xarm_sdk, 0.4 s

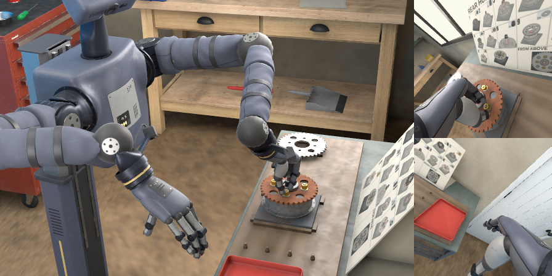R 469 -397 1105, 0 0 -100, 100 0 0, 96, tips 15 -12 123, 21 106 124, 4 106 125, -13 107 122, -28 104 102. L 553 39 973, 0 0 -100, -42 -91 0, 6, tips 15 -32 124, 15 -61 126, 6 -44 64, -9 -40 57, -22 -41 51. Base. Camera 939 -1207 1826, -38 79 -48, 91 42 -4
right.set_servo_cartesian([468.6, -397.0, 1105.0, -179.9, -0.1, 90.1])
right.set_gripper_position(850)
right.move_thumb(14.9, -12.0, 123.1)
right.move_index(21.1, 105.6, 124.2)
right.move_middle(3.9, 106.3, 125.3)
right.move_ring(-12.6, 106.7, 121.6)
right.move_little(-28.2, 104.4, 102.2)
left.set_servo_cartesian([552.6, 39.1, 973.0, -179.8, 0.0, -24.7])
left.set_gripper_position(53)
left.move_thumb(14.7, -31.7, 124.3)
left.move_index(15.4, -61.5, 125.9)
left.move_middle(6.3, -44.0, 63.9)
left.move_ring(-9.5, -40.4, 57.2)
left.move_little(-22.0, -40.5, 51.3)
base.move(0.0, 0.0, 0.0)

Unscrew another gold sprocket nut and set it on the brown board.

right.set_servo_cartesian([468.5, -396.3, 1105.9, -179.9, -0.1, 90.0])
left.set_servo_cartesian([551.7, 40.0, 972.6, -179.8, 0.2, -71.4])
left.set_gripper_position(81)
left.move_thumb(14.7, -29.1, 124.3)
left.move_index(14.9, -63.5, 125.9)
left.move_middle(6.3, -43.0, 70.9)
left.move_ring(-10.4, -40.4, 62.7)
left.move_little(-20.8, -39.2, 57.9)
